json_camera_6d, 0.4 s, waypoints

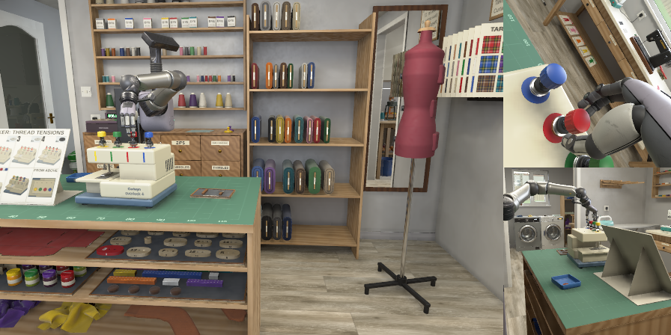R -435 -127 1214, 0 98 22, 17 22 -96, 36, tips 13 15 104, 20 63 106, 5 63 105, -8 34 55. Base. Camera 388, 0 -98 -21
{"arm": {"position": [-0.435, -0.127, 1.214], "rotation": [0.985, -0.042, 0.166, 0.171, 0.215, -0.961], "gripper": 0.036, "thumb": [0.013, 0.015, 0.104], "index": [0.020, 0.063, 0.106], "middle": [0.005, 0.063, 0.105], "ring": [-0.008, 0.034, 0.055]}, "base": [0.000, 0.000, 0.000]}

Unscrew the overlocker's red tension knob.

{"arm": {"position": [-0.434, -0.126, 1.213], "rotation": [0.715, 0.145, -0.684, -0.699, 0.154, -0.698], "gripper": 0.035, "thumb": [0.013, 0.015, 0.104], "index": [0.021, 0.064, 0.105], "middle": [0.005, 0.063, 0.105], "ring": [-0.008, 0.034, 0.055]}, "base": [0.000, 0.000, 0.000]}
